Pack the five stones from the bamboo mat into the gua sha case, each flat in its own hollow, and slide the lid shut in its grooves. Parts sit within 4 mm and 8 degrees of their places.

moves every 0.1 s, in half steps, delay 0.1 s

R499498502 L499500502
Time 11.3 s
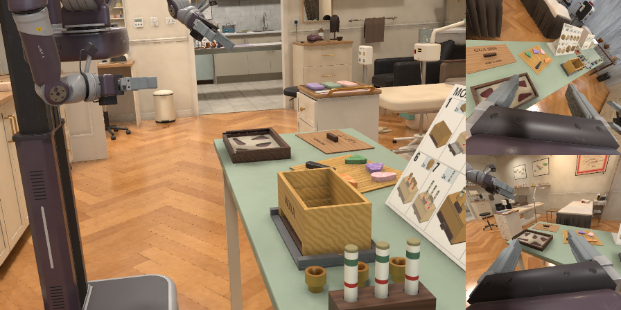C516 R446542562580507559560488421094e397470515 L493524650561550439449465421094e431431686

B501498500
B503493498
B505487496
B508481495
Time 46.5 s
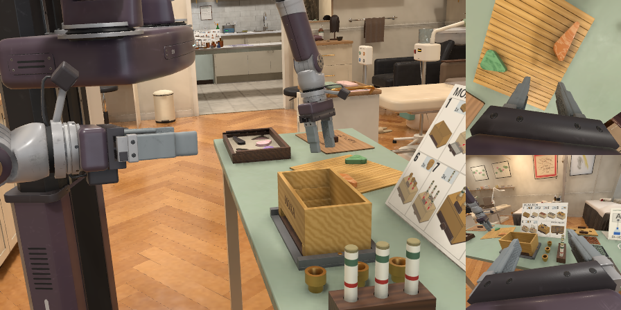C516 R484542405593507537538488408094e425470372 L559595569514598485424502436052e523474567

L538522416483528489500
L526518437487518495500
L517512459492508499500
L509504480
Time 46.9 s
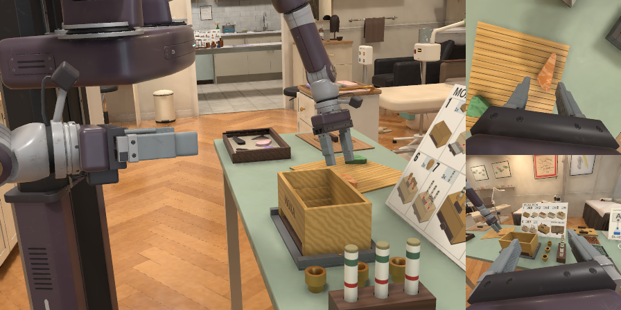C516 R484542405593508537538488408094e425470372 L566599553516595473414500450052e525483559

L502500494
hold
hold
L500508500498500499500
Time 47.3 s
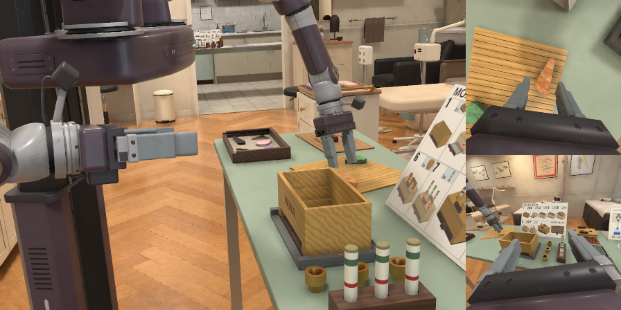C516 R484542405593507537538488408094e425470372 L567600552516595472413500450052e525484558

L501516498
L500522500
L498524499
L500520500
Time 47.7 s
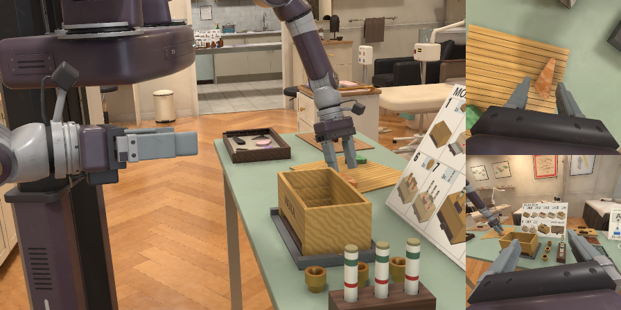C516 R484542405593507537538488408094e425470372 L567604551516594471413499450052e525488558

L499514502
L497508501
L499504502
hold
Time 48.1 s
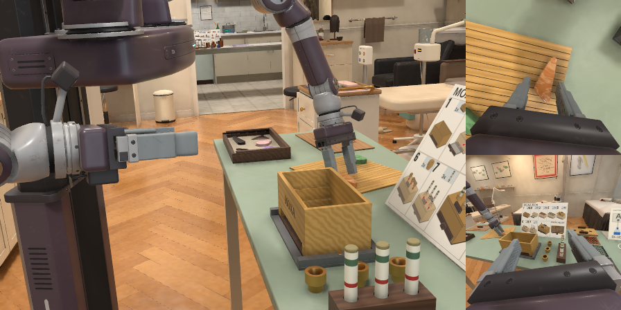C516 R484542405593507537538488408094e425470372 L567607551516594471413499450052e525491558

hold
L500498500498500499460
L500500500498500499460
L499500502500500500462
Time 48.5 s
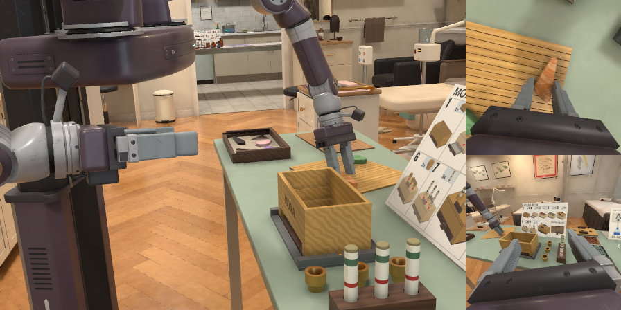C516 R484542405593507537538488408094e425470372 L567607551516594471413499450035e525492558

hold
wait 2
L497482501
L497464503
L493446517503500499500
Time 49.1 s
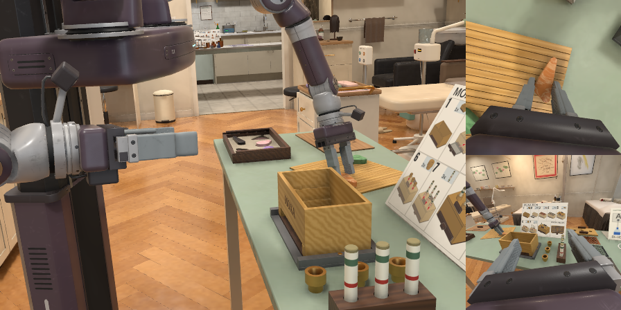C516 R484542405593507537538488408094e425470372 L567606551516594471413500450035e525490558

Re499500502 L483438536507502499500e480438511
L467442564515506500500
L451454586522508500500
L440468592523508501500
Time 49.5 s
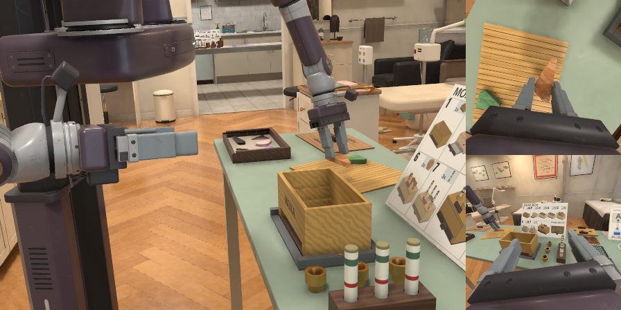C516 R484542405593507537538488408094e425470372 L563593559517596477412504452035e521477561

L433478593524510506500
L429488592520510510500
L430492590515510511500
L428498589511510511500
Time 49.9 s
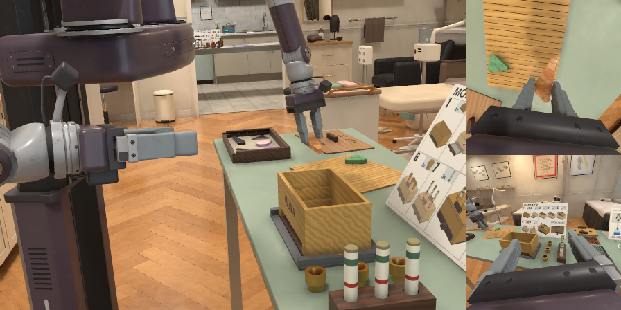C516 R484542405593507537538488408094e425470372 L549588579513599491409508459035e515468570

L424502587503510512500
L422506587497512512500
L423510585494512510500
L426512582488510508500
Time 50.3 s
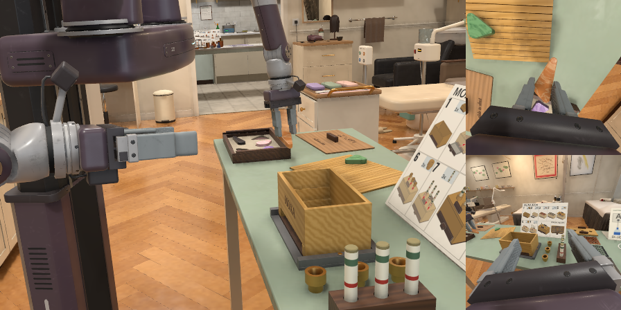C516 R484542405593507537538488408094e425470372 L533589598505600492405503468035e508468582

L427514580485512505500
L426518577480512500500
L429520576477510497500
L436522571481508494500
